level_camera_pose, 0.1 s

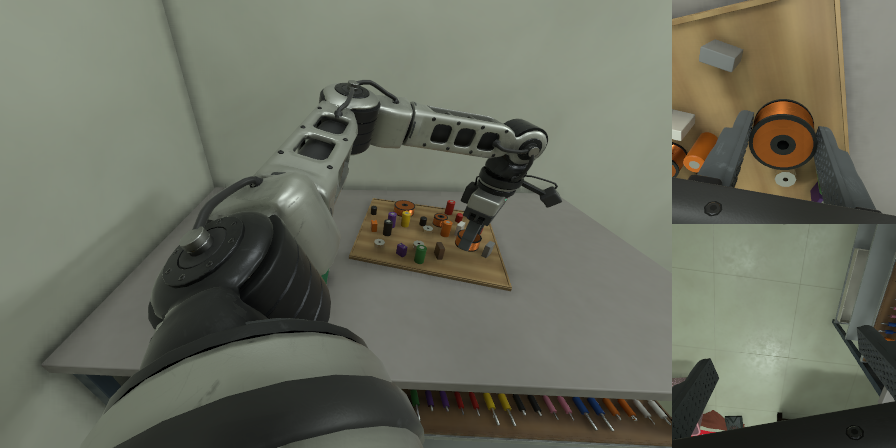R 358 32 -179, 0 100 0, -31 0 95, 110. L 286 332 449, -7 100 7, -67 1 -74, 48. Base. Head 72 33. Camera 406, 0 55 84, 100 0 0
R589508205500600500469500595110 L571583362493600507433501426048 B500500500 E500500

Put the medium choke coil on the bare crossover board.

L564579365492599507435500424037
